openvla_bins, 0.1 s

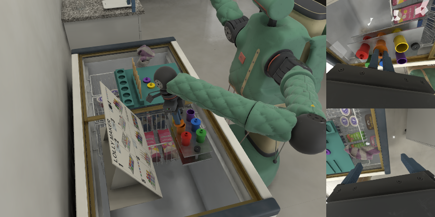R -189 -607 1615, 0 74 67, -32 -63 70, 110. L 62 46 1127, 26 76 60, 24 -65 72, 13. Base. Camera 906, 0 -74 -67

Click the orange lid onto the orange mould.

128 128 128 128 128 128 255 130 128 128 128 128 128 1 128 128 128
